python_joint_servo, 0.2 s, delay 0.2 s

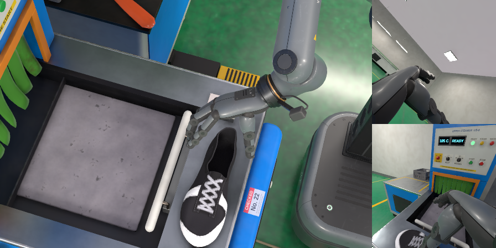R joints 52 146 -64 141 -123 52 -44, 387 -484 1062, 54 -5 -84, 11 -98 13, 96, tips 17 -13 122, 29 106 123, 6 107 124, -18 107 121. L joints 7 55 -12 116 -127 -10 -101, 551 113 1164, 37 -92 15, -82 -40 -40, 96, tips 17 13 122, 29 -106 124, 6 -107 125, -18 -107 121. Torso joints 653. Camera 862 -441 2185, -40 -10 -91, -29 96 3
right.servo_j([0.909, 2.557, -1.123, 2.464, -2.146, 0.907, -0.775])
right.gripper.move(0.096)
right.move_thumb(0.017, -0.013, 0.122)
right.move_index(0.029, 0.106, 0.123)
right.move_middle(0.006, 0.107, 0.124)
right.move_ring(-0.018, 0.107, 0.121)
left.servo_j([0.122, 0.953, -0.215, 2.033, -2.215, -0.171, -1.758])
left.gripper.move(0.096)
left.move_thumb(0.017, 0.013, 0.122)
left.move_index(0.029, -0.106, 0.124)
left.move_middle(0.006, -0.107, 0.125)
left.move_ring(-0.018, -0.107, 0.121)
torso.move(0.653)

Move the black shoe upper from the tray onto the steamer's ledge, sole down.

right.servo_j([0.964, 2.557, -1.158, 2.460, -2.131, 0.920, -0.827])
right.move_index(0.029, 0.106, 0.124)
right.move_middle(0.006, 0.106, 0.124)
left.servo_j([0.120, 0.948, -0.209, 2.038, -2.214, -0.163, -1.763])
torso.move(0.651)
